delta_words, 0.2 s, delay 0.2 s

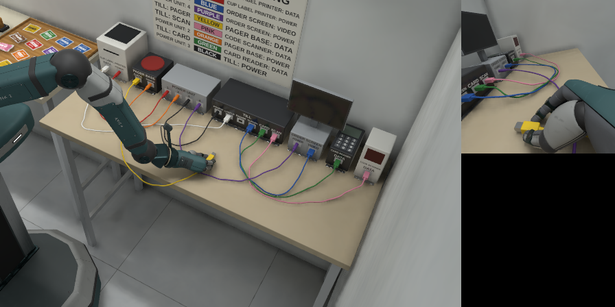R 4 1176 1040, 48 58 66, 81 0 -59, 5, tips 15 33 124, 16 61 126, 7 44 67. Base. Camera 2039, 5 74 67, 100 -6 0

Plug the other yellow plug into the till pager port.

R right 4 down 2 away 2 tipaway 12 cw 4 tipright 9 close 5t500504499i501495499m500500500
